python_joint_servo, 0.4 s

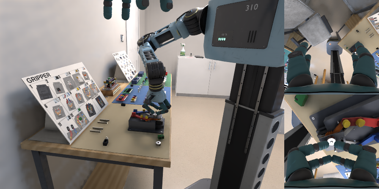R joints 48 60 -86 125 -119 85 -52, 284 -218 60, -17 -10 -98, 50 -87 0, 9, tips 19 -12 108, 19 13 109, -19 7 105, -19 -6 105. L joints 113 10 -92 49 -74 106 -49, 563 87 448, 0 0 -100, 0 -100 0, 112, tips 19 66 131, 19 -66 131, -19 -66 131, -19 66 131. Torso joints 784. Base. Camera 695 350 401, -47 -82 -33, -87 50 0
right.servo_j([0.845, 1.048, -1.502, 2.184, -2.081, 1.488, -0.913])
right.gripper.move(0.009)
right.move_thumb(0.019, -0.012, 0.108)
right.move_index(0.019, 0.013, 0.109)
right.move_middle(-0.019, 0.007, 0.105)
right.move_ring(-0.019, -0.006, 0.105)
left.servo_j([1.972, 0.175, -1.604, 0.853, -1.291, 1.857, -0.859])
left.gripper.move(0.112)
left.move_thumb(0.019, 0.066, 0.131)
left.move_index(0.019, -0.066, 0.131)
left.move_middle(-0.019, -0.066, 0.131)
left.move_ring(-0.019, 0.066, 0.131)
torso.move(0.784)
base.move(0.000, 0.000, 0.000)

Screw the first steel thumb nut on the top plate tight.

right.servo_j([0.725, 1.119, -1.377, 2.183, -1.996, 1.303, 0.043])
right.gripper.move(0.000)
right.move_thumb(0.019, -0.007, 0.105)
right.move_index(0.019, 0.005, 0.104)
right.move_middle(-0.019, 0.005, 0.104)
right.move_ring(-0.019, -0.005, 0.104)
left.servo_j([1.970, 0.173, -1.605, 0.850, -1.292, 1.856, -0.859])
